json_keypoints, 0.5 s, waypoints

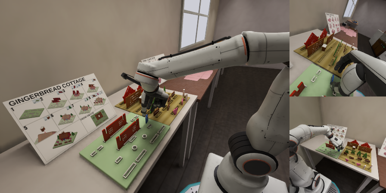R 511 -23 92, 25 5 -97, 5 -100 -4, 45, tips 21 33 177, 34 99 178, 9 100 178, -14 57 94, -30 56 85. Base. Camera 177 470 482, 51 -73 -46, -83 -56 -5
{"arm": {"points": [481.1, -28.3, 208.5, 509.4, 9.7, 93.6, 512.3, -55.3, 91.3], "thumb": [21.2, 33.2, 176.8], "index": [33.6, 99.4, 178.1], "middle": [9.4, 99.9, 178.3], "ring": [-13.8, 56.7, 93.8], "little": [-30.0, 55.7, 84.8]}, "base": [0.0, 0.0, 0.000]}

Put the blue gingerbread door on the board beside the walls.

{"arm": {"points": [482.7, -28.6, 172.5, 511.3, 8.1, 57.2, 512.8, -56.9, 55.2], "thumb": [21.3, 33.1, 176.9], "index": [33.6, 99.3, 178.0], "ring": [-13.9, 57.1, 93.3], "little": [-30.4, 55.1, 84.2]}}
